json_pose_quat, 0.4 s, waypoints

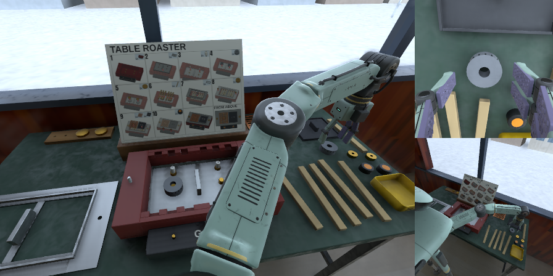R 644 -533 59, 0 0 -100, -1 -100 0, 74. Base. Camera 239 -14 478, 75 -13 -65, -17 -99 0
{"arm": {"position": [0.644, -0.533, 0.059], "rotation": [0.000, 1.000, -0.006, -0.002], "gripper": 0.074}, "base": [0.000, 0.000, 0.000]}

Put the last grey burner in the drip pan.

{"arm": {"position": [0.644, -0.533, 0.024], "rotation": [0.002, 1.000, -0.007, 0.001]}}
